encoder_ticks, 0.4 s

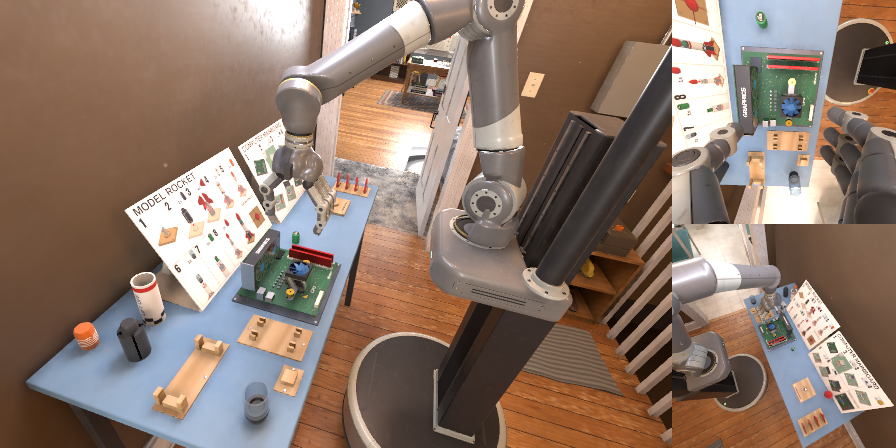R joints 24 17 46 112 -33 67 -170, 510 131 245, 0 0 -100, -100 0 0, 109, tips 0 -67 176, 30 65 178, 0 65 178, -30 65 178. Torso joints 735. Base. Camera 284 764 672, 16 -82 -55, -96 -26 11
2318,2240,2570,3319,1678,2814,114,109,0,-67,176,30,65,178,0,65,178,-30,65,178,735,0,0,2048

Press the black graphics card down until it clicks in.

done
